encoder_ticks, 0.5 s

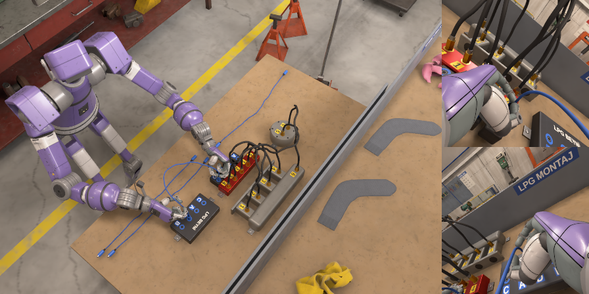R joints 60 20 -26 84 43 -37 64, 679 -50 125, 31 86 -40, 94 -34 0, 9, tips 18 30 106, 18 64 108, 6 43 74, -10 40 66. L joints 54 26 -25 80 38 -32 77, 686 145 67, 46 -79 -40, -83 -54 12, 0, tips 18 -39 105, 19 -53 107, 7 -45 63, -10 -42 56. Torso joints 443. Base. Camera 1274 -490 1639, -36 41 -84, 77 64 -3
2725,2271,1747,2998,2537,1628,2774,9,18,30,106,18,64,108,6,43,74,-10,40,66,2666,2345,1766,2962,2479,1686,2923,0,18,-39,105,19,-53,107,7,-45,63,-10,-42,56,443,0,0,2048

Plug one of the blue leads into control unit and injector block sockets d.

2727,2270,1746,2997,2537,1627,2774,9,18,30,106,18,65,107,6,43,74,-10,40,66,2663,2345,1763,2955,2481,1691,2919,0,21,-59,92,23,-34,93,7,-45,63,-10,-42,56,443,0,0,2048
